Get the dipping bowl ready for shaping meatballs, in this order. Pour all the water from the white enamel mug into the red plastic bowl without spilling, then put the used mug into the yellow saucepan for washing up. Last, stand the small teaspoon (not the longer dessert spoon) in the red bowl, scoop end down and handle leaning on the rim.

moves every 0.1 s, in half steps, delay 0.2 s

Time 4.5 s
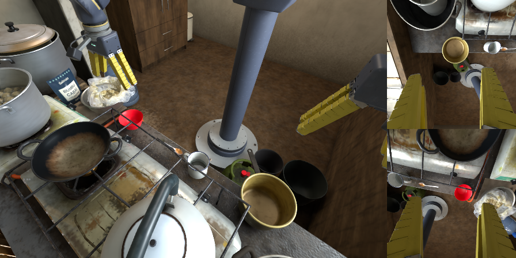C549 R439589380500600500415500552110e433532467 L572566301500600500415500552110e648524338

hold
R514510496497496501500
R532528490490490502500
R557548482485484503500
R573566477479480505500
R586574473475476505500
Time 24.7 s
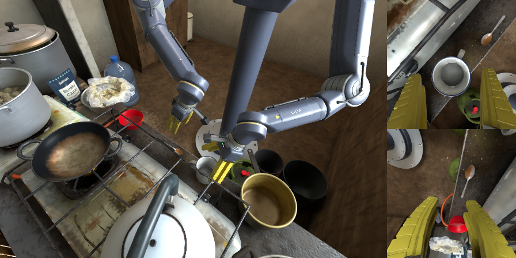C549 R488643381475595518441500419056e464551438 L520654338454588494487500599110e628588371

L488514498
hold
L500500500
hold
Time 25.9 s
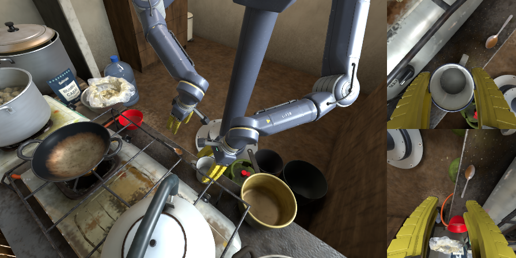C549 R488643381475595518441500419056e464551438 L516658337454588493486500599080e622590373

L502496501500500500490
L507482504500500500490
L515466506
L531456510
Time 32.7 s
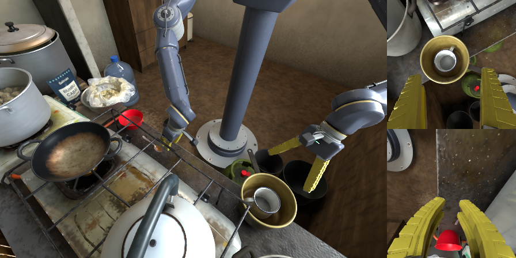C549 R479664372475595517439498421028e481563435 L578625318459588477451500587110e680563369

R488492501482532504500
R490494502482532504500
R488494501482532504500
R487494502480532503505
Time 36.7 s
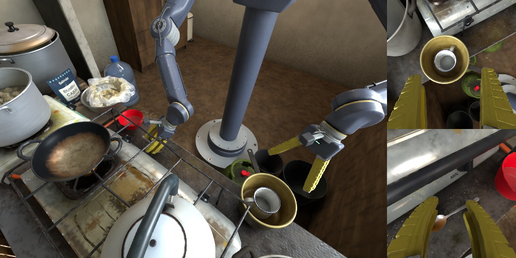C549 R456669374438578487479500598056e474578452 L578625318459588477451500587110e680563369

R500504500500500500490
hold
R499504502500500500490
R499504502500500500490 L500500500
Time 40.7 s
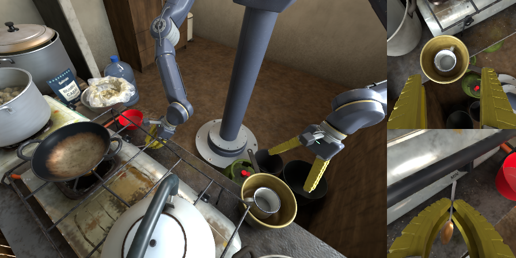C549 R455669374439578486479500598001e474578453 L578625318459588477451500587110e680563369

hold
hold
hold
hold
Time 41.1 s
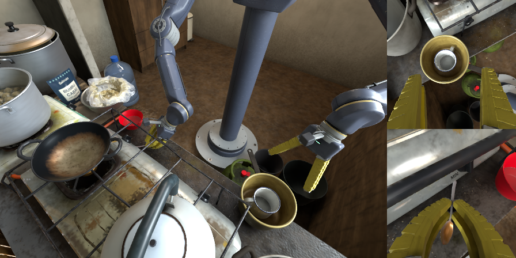C549 R455669374439578486479500598001e474578453 L578625318459588477451500587110e680563369

hold
hold
hold
hold
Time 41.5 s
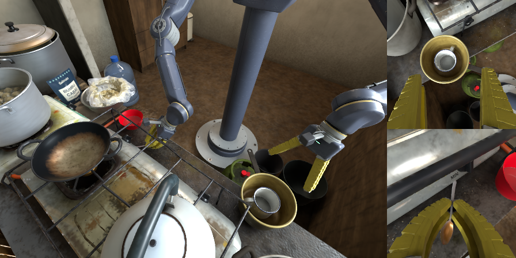C549 R455669374439578486479500598001e474578453 L578625318459588477451500587110e680563369

R502500501
R502488501
R504472502e478486504
R508452502
R512440502
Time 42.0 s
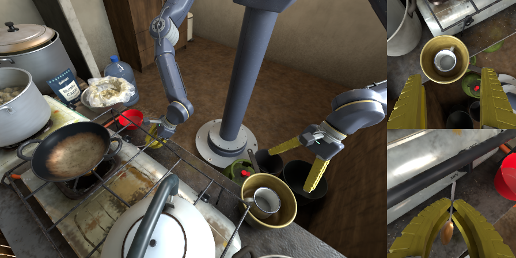C549 R456668374439578486479500598003e473577453 L578625318459588477451500587110e680563369

R512446502500500500494
R511456501
R506476501
R502492501
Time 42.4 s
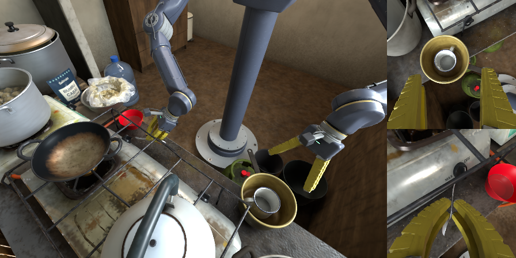C549 R458656374439578486478501598003e467574455 L578625318459588477451500587110e680563369

hold
hold
hold
hold
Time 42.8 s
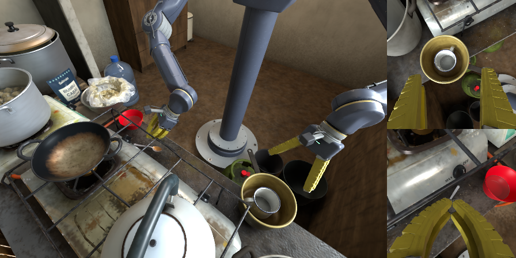C549 R459654375439578486478500598000e466574456 L578625318459588477451500587110e680563369

R505500507507488499510
R509500516514476499521
R514500525520464497500
R519500528527454496536
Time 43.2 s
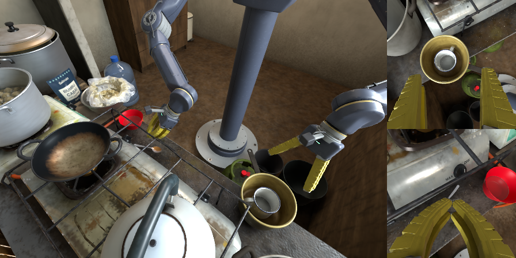C549 R459654375439578486475498597000e465573457 L578625318459588477451500587110e680563369

R519502533531450496500e462474516
R517504532531448496523e464470513
R512504524531448494500
R509508518532448494509
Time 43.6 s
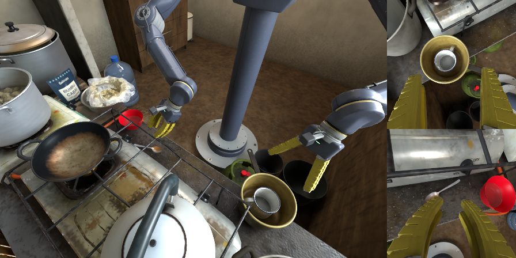C549 R463654382447583482442480579041e458570461 L578625318459588477451500587110e680563369

R504508509531448496500
R502510505530450495509
R497510505531450494500
R499512506532448494509e492474485
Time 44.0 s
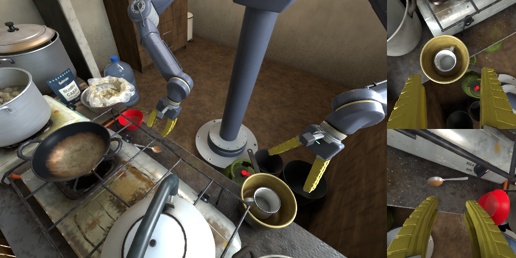C549 R465656385455588482419468549057e452565462 L578625318459588477451500587110e680563369

R500510504531448496500e497474480
R500510504530448495510
R499510506530448495500
R499512506531448496510
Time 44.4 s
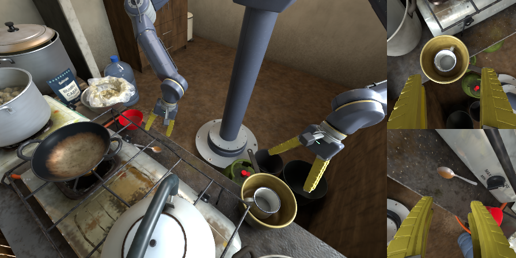C549 R465658387465593489406465501079e451560459 L578625318459588477451500587110e680563369

R500510504531448496500
R500510504531450496510
R499510506531450496500
R500510504530448495508
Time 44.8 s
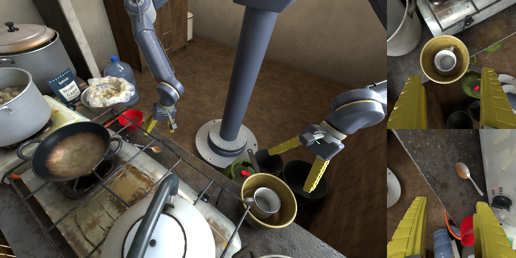C549 R465661388470595498414472457097e452557455 L578625318459588477451500587110e680563369

R492512498528452494500
R484516487527456496500
R477520474520466497500
R474518468512478499500
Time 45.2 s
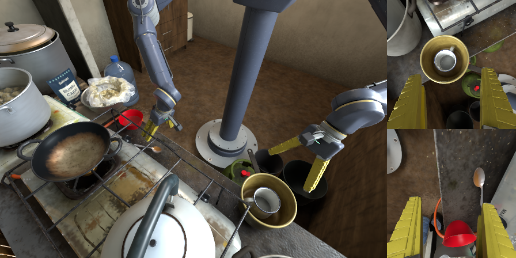C549 R463664388472596509435488425110e456557451 L578625318459588477451500587110e680563369

R482512479506488501500
hold
hold
hold
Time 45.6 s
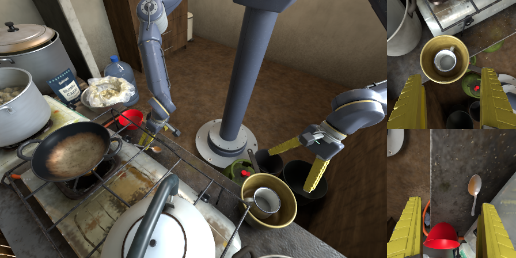C549 R459667383472595513447496415110e465561445 L578625318459588477451500587110e680563369

R499508497
R498518499
R500522500
R500518500
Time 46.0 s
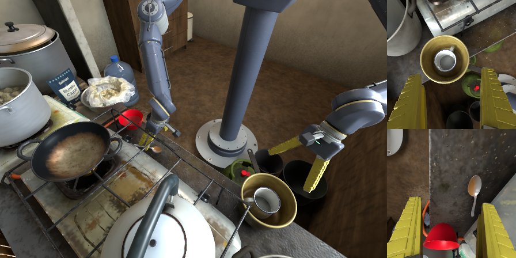C549 R459667383471595513447496415110e465561445 L578625318459588477451500587110e680563369

R509510509500500500500
R518504521501500498500e485494508
R522500527
R524498528504500497500
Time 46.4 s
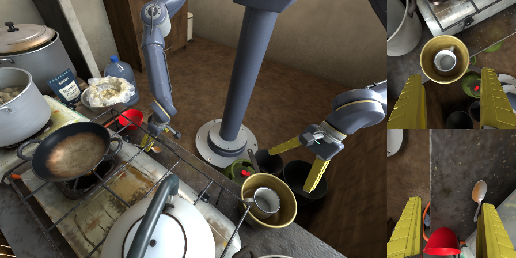C549 R460671384472595513447496415110e468564445 L578625318459588477451500587110e680563369

R523498530
R524498528504500497500
R522498527
R518498525
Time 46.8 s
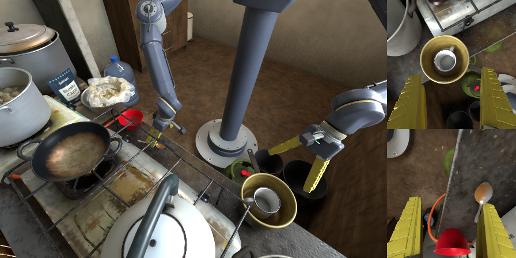C549 R465671391473595515447498415110e463562447 L578625318459588477451500587110e680563369

R512500515503500499500
hold
hold
hold
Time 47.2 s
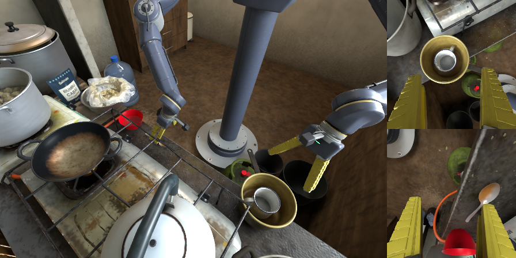C549 R469671395473595516447499415110e460562450 L578625318459588477451500587110e680563369

R492494489500502500470
R484486478500504500460
R481482472500506500460
R481484472500506500460
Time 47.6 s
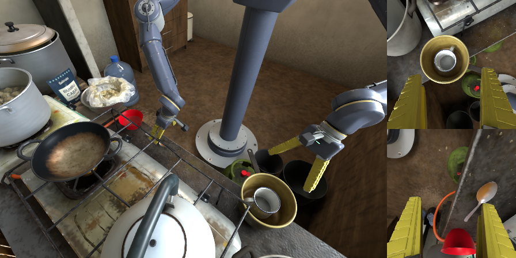C549 R468670393474595516447500416110e461562449 L578625318459588477451500587110e680563369

R481484472500506500460
R480484474500504500460
R480484474500504500460
R485486476500504500460
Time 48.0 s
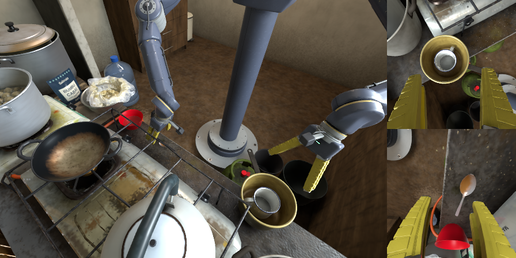C549 R463666387475595518443500418075e463560446 L578625318459588477451500587110e680563369

R491492486500502500460
R497498496500500500460
hold
R500500500
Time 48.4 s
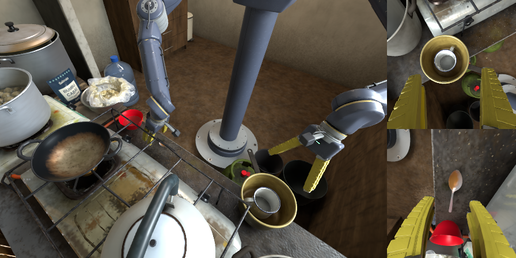C549 R461664383475595519441501419071e465559443 L578625318459588477451500587110e680563369

hold
R500500500500502500465
hold
hold
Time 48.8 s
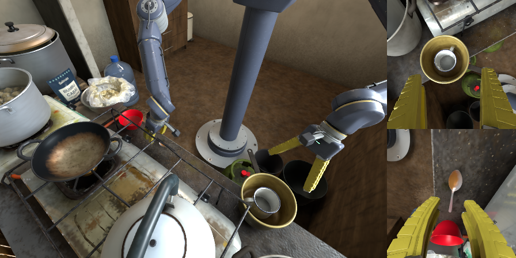C549 R461664383475595519441500419042e465559443 L578625318459588477451500587110e680563369

hold
R497512501
R497524501
R499526502
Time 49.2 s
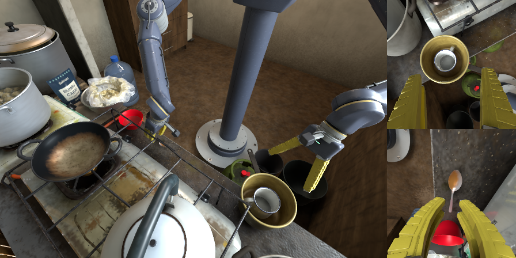C549 R461664383475595519441500420028e465559443 L578625318459588477451500587110e680563369

R496522503
R495518502
R497518501
hold
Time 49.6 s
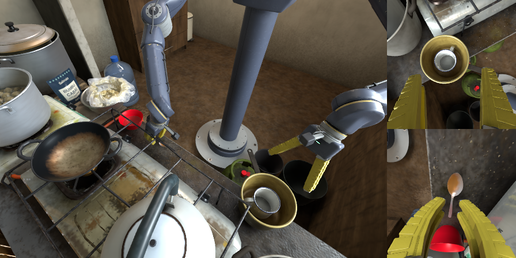C549 R460669384475595519440501420028e469563443 L578625318459588477451500587110e680563369

R499504502
hold
hold
R499504502500500500490
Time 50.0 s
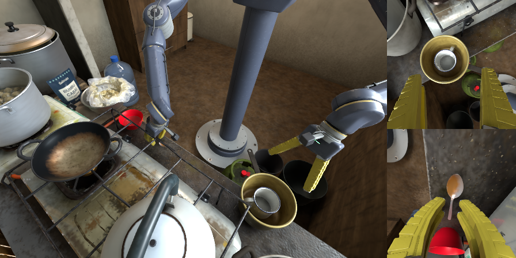C549 R460671384475595518441500420028e470564443 L578625318459588477451500587110e680563369

R499504502500500500490
R499504502500500500490
R501504503502500501490
R502504501502500501490
R502504501500500500490
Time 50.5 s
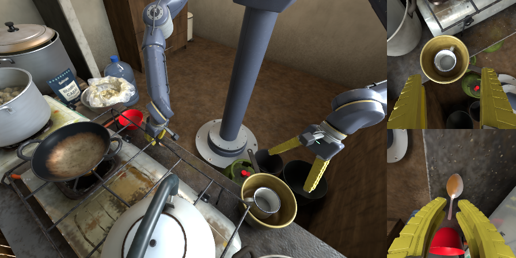C549 R460671384476595518441500420020e470564443 L578625318459588477451500587110e680563369

R502504501500500500490
hold
R499504502500500500492
R499502502500500500493
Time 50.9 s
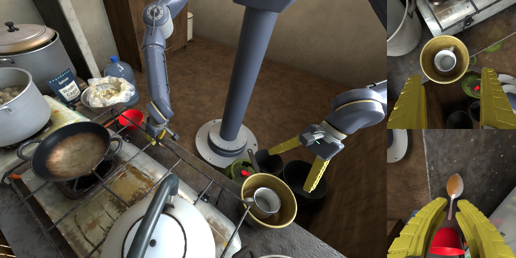C549 R460671384475595518440500420016e470564443 L578625318459588477451500587110e680563369

R499502502502500501491
hold
hold
hold
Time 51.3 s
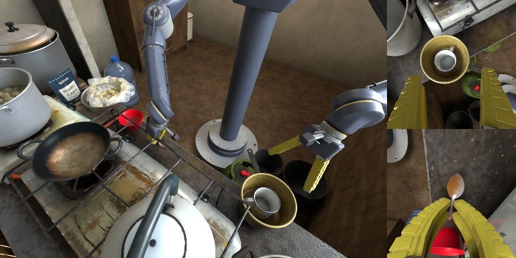C549 R460671384476595518440500420004e470564443 L578625318459588477451500587110e680563369

R500492500
R501476498e477478501
R501458498e465466502
R504442497e460460504
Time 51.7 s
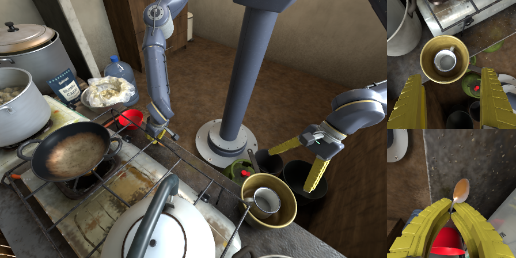C549 R460671384475595519441500420000e470564443 L578625318459588477451500587110e680563369

R505440496e464460504
R506446494e473464499
R504464497
R503484499
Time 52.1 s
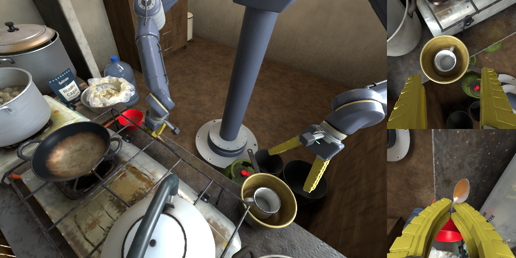C549 R460659383475595518441500420000e462556444 L578625318459588477451500587110e680563369

R500498500500500500500
hold
hold
R490496506503496506500
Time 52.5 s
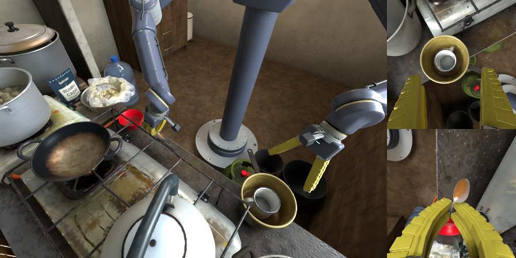C549 R461655383475595519441500420000e460553443 L578625318459588477451500587110e680563369

R480492517507494513500
R468486526513490518500
R457482534516486525500
R454482537517484527500
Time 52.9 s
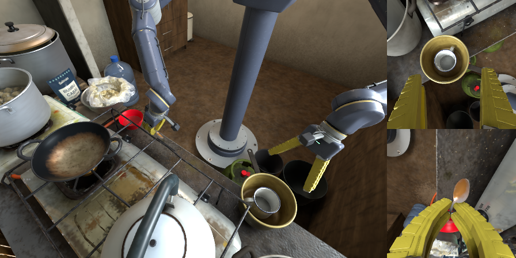C549 R459654385470593520443499418000e460552443 L578625318459588477451500587110e680563369

R453482538519484528500
R453480538519484528500
R453480538518484530500
R451480537518484530500
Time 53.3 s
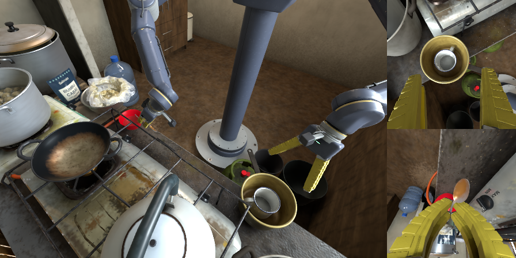C549 R449650392451583526452500412000e458550443 L578625318459588477451500587110e680563369

R453480538520484531500
R454480537521484529500e498510508
R454482537519484528500e495518518
R453484538518484530500e492528528
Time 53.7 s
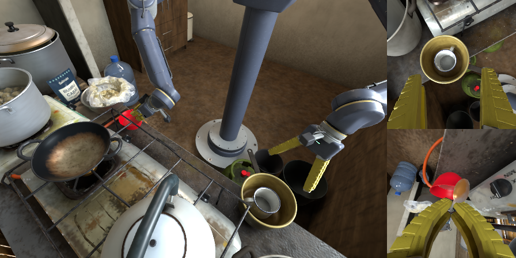C549 R438646401431566529464502407000e457549444 L578625318459588477451500587110e680563369

R452488536518484530500e494532528
R457512525515486524500e511544522
R464540513510490519500e529562518
R478556504505494512500e543564509
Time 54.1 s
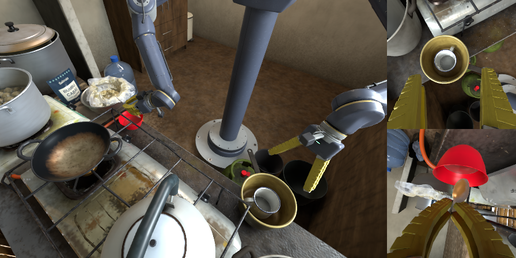C549 R428642408415546527474509404000e455554449 L578625318459588477451500587110e680563369

R488558496
R495544493
R499530493
R500516496
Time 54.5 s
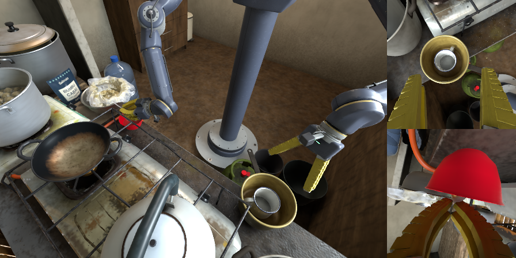C549 R422652410410536526477512403000e464567451 L578625318459588477451500587110e680563369

R501506498501498498513
hold
hold
hold
